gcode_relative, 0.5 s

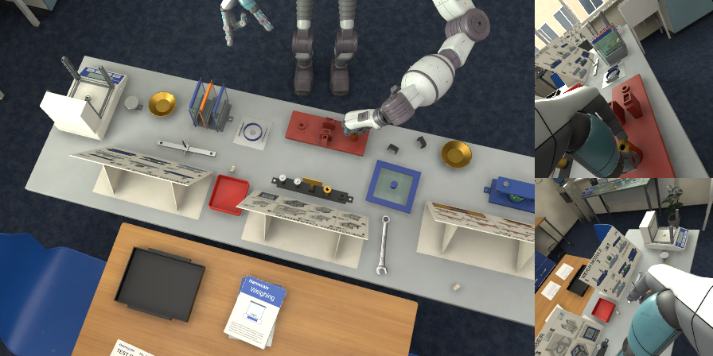R 593 -262 497, 71 36 -61, 8 -90 -43, 83, tips 21 -14 152, 22 125 154, 8 55 93. L 725 97 71, 4 -2 -100, 3 100 -2, 10, tips 28 -37 153, 23 -79 154, 9 -56 78. Base. Camera 1587 -79 1933, -34 -7 -94, -4 100 -6

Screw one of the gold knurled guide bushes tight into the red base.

T1 G91 G1 X0.0 Y0.0 Z0.0 A0.0 B0.0 C0.0 S83.2
T2 G91 G1 X0.0 Y-0.3 Z31.0 A0.0 B0.0 C0.0 S21.4
T2 M100 (thumb) -2.7 10.7 0.4
T2 M100 (index) -1.2 -9.7 0.2
T2 M100 (middle) 0.0 1.6 6.1
